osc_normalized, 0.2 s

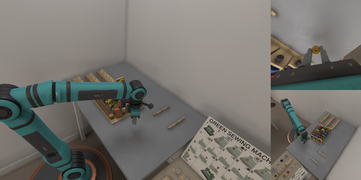R 448 22 98, 0 -1 -100, -22 -98 1, 27. Camera 246 -585 811, 24 76 -61, 96 -26 6

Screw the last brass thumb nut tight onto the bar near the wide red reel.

[-0.155, 0.246, 0.022, 0.006, -0.001, 0.154, 0.69]
